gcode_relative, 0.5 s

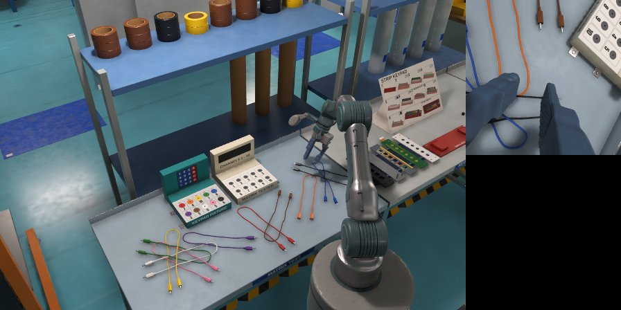R 584 -277 118, 7 40 -91, 94 28 20, 32. Base. Camera -483 817 1347, 65 -42 -63, -57 -82 -3

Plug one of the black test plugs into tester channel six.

G91 G1 X8.4 Y-4.0 Z-18.2 A16.0 B1.5 C-27.7 S31.9
